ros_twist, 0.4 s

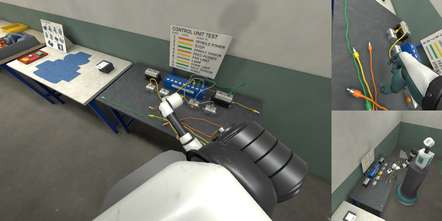R 442 -305 81, -3 -7 -100, 98 -17 -1, 43, tips 15 7 119, 15 87 120, 6 44 74, -10 40 66, -21 40 60. Base. Head -33 55. Camera 52 -43 730, 48 -31 -82, -54 -84 0

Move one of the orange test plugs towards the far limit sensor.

twist: {linear: {x: 0.019, y: 0.059, z: -0.019}, angular: {x: 0.56, y: -0.13, z: 0.02}}
gripper: {position: 0.026}
thumb: {thumb_x: 0.004, thumb_y: 0.030, thumb_z: -0.034}
index: {index_x: 0.004, index_y: -0.031, index_z: -0.032}
middle: {middle_x: 0.000, middle_y: 0.000, middle_z: 0.000}
ring: {ring_x: 0.000, ring_y: 0.000, ring_z: 0.000}
little: {little_x: 0.000, little_y: 0.000, little_z: 0.000}
cmd_vel: {linear: {x: 0.000, y: 0.000}, angular: {z: 0.000}}
head: {pan: 0.00, tilt: 0.00}
